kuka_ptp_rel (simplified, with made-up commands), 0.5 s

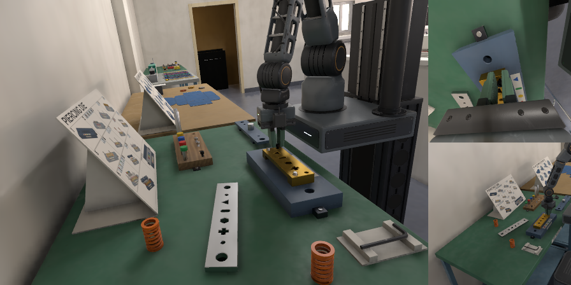R joints -34 17 140 0 23 -48, 300 162 78, 0 0 -100, -99 14 0, 12. Torso joints 569. Base. Camera 592 870 371, -14 -93 -34, -98 19 -11

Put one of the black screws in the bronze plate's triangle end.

PTP_REL {A1 -1.95, A2 -0.30, A3 0.58, A4 0.31, A5 -0.41, A6 65.05}
GRIP(0.3)
